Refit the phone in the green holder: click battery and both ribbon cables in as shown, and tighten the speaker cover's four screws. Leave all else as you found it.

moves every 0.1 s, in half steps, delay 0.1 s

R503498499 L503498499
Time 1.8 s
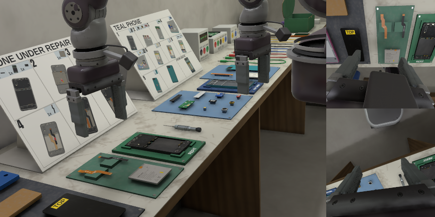C520 R551576488501600500435500424094e572453481 L462573435501600500565500576094e502461417

B504503505
B515510518
B528519534
B537526545
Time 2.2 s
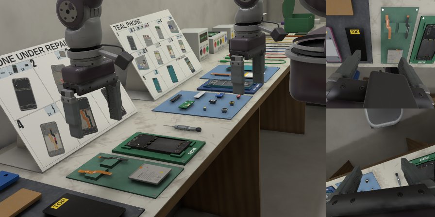C520 R545576487500600500437500422094e567453480 L458572430500600500562500578094e499462415

B540529548
B538527546
R505498498 B529520536
B516511520
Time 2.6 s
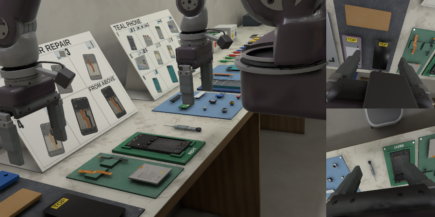C520 R512577479502600500449501414094e538453476 L433574411501600500551499586094e480462402

hold
hold
hold
hold
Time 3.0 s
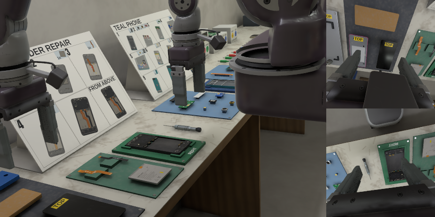C520 R511576478500600500451500413094e532452475 L434572408500600500549500587094e476461398

hold
hold
hold
hold
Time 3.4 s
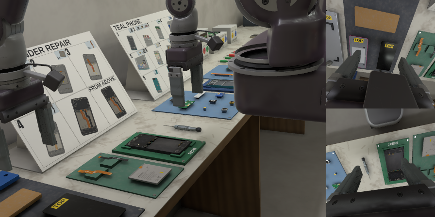C520 R509577478501600500451500413094e531453475 L432573408501600500549499587094e476462399

hold
hold
R505502519500500500460 L516506509500500500484
R512506542500500500460 L535514519
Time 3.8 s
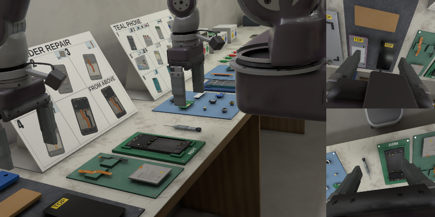C520 R510576478501600500451500413094e531453475 L433573408501600500549500587094e476461399

R521510568500500500461 L558522532
R526514587 L574530540
R528516597 L581534545
R527516599502500501500 L582534546
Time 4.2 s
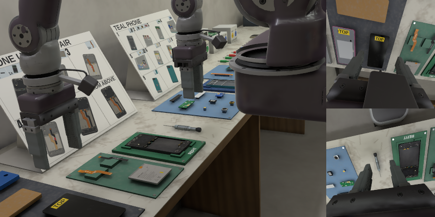C520 R514579494501600499451500413044e532455485 L446579416500600500549500587078e478461404

R527516599 L583534544
R528514592 L583536544
R521510572 L583536544
R514506549 L583536544
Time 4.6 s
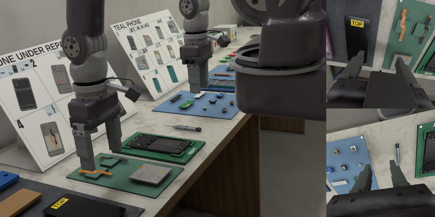C520 R519583515500600499451499413044e536459501 L464588426500600499549500587078e483463414

R508502523 L580536543502500501500
R504500506 L577534539
L559524530
R501498498 L540516519
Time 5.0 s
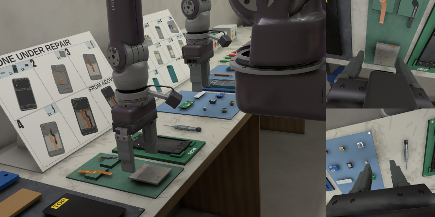C520 R520584519500600500451500413044e538460505 L480595435500600500549500587078e490468426

L521508511
L507502503
hold
hold
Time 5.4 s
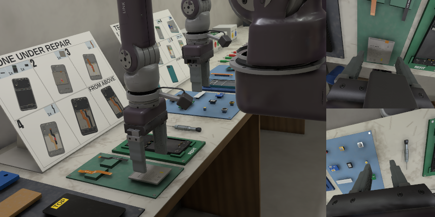C520 R520584519500600500451500413044e538460505 L484597438500600500549500587078e492470430

hold
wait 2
R502496496 L502498496
hold
hold
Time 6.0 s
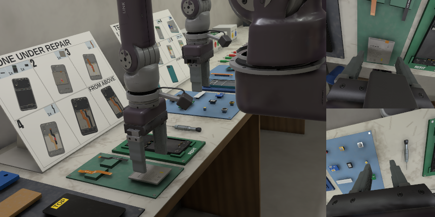C520 R520583519500600500451500413044e538460505 L484597438500600500549500587078e492470430

hold
L498510499
L496524498
L496528498
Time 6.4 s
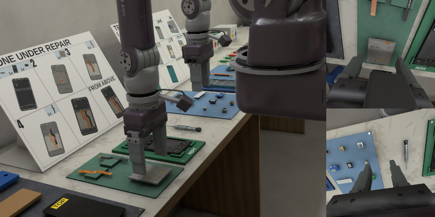C520 R520583519500600500451500413044e538460505 L484599438500600500549500587078e492471430

L496524498500498500500
L501514498
L503506499
L502502496
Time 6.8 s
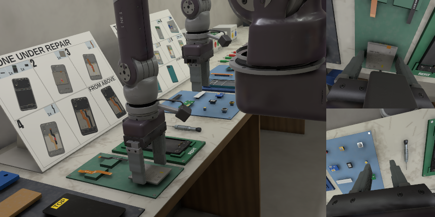C520 R520583519500600500451500413044e538460505 L483603438500600500548500588078e490476431

L501500498
hold
hold
L501498498500500500481
hold
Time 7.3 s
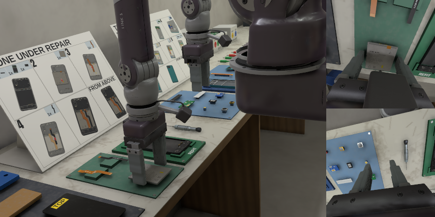C520 R520583519500600500451500413044e538460505 L483604438500600500548500588078e490477431

hold
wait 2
L501498498502500501490
hold
L501500498500500500500
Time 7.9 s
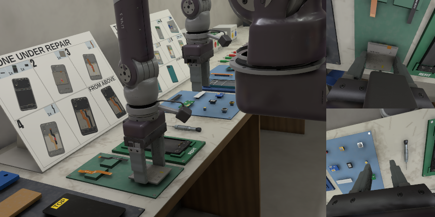C520 R520583519500600500451500413044e538460505 L483604437500600500548500588066e490477431

hold
L503496499
L504480502
L504466511
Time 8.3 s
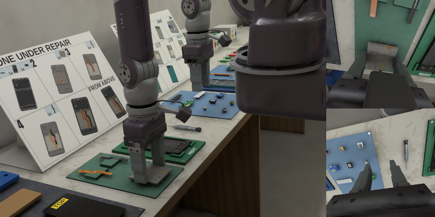C520 R520583519500600500451500413044e538460505 L483604438500600500548500588066e490477431

L512472542
L520486576
L523494595
L523496599
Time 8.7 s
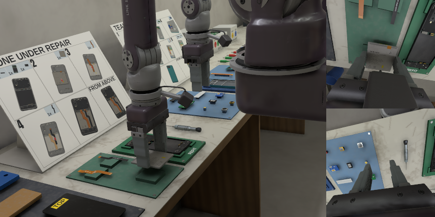C520 R520583519500600500451500413044e538460505 L486598449500600499548501588066e498473438

L524498595
L525500589
L518510564
L510516537
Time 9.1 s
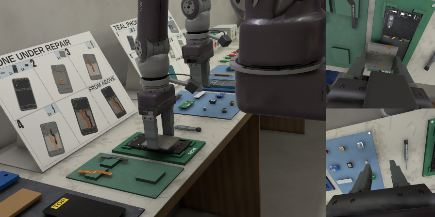C520 R520583519500600500451500413044e538460505 L490598468500600499548501588066e504476445

L503512514
L501502503
L501498498
hold
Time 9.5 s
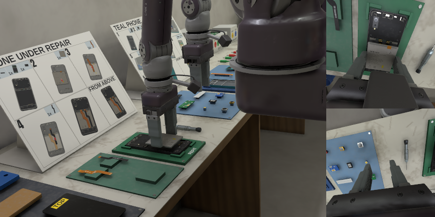C520 R520583519500600500451500413044e538460504 L491601473500600500548500588066e505479447

L501500498
L501504498
L499508497
L499508497
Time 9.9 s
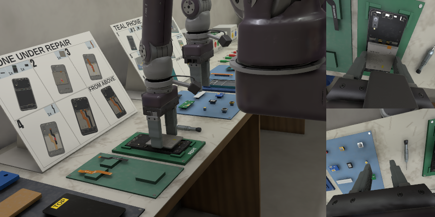C520 R520583519500600500451500413044e538460505 L491602473500600500548500588066e505480448

L501506498
hold
L502500496500500500510
L502498496500500500505
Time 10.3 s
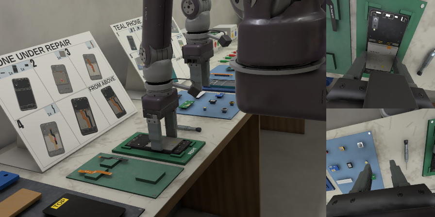C520 R520583519500600500451500413044e538460505 L491603473500600500548500588066e504481448

hold
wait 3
L501494498
L501490498
L501490498
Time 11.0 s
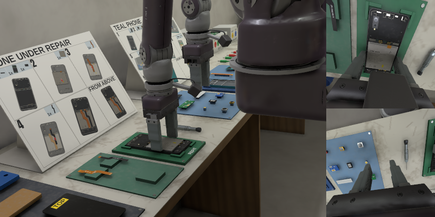C520 R520583519500600500451500413044e538460505 L491603473500600500548500588071e504481448

L501492498500500500465
L501496498
L501500498
L501504498
